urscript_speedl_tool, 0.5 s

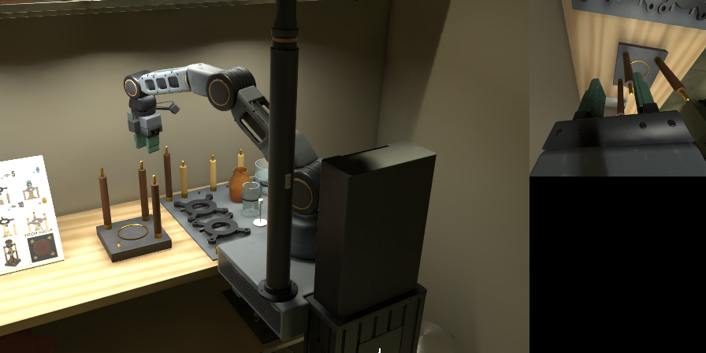R -341 618 1582, 3 100 4, 74 1 -67, 44. Base. Camera 880, 1 41 91, 100 -2 0

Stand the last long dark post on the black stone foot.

speedl(in_tool([0.156, -0.072, 0.024, 0.12, 0.14, -1.49]), a=5)
rq_move(135)
set_base([0.000, 0.000, 0.000])
